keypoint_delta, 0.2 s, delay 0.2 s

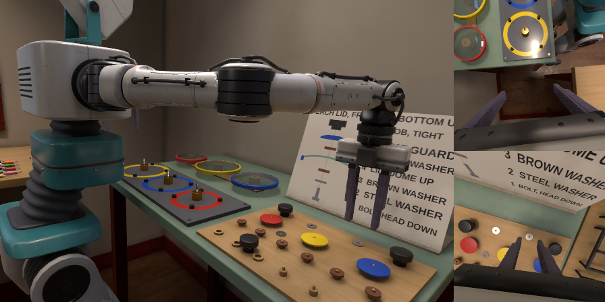R 301 248 574, -1 100 0, 74 1 -67, 42. L -453 173 1253, 11 99 -13, -73 0 -68, 128. Base. Camera 308, 1 19 98, 100 -4 0

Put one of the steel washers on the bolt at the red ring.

R501533501 B500500500
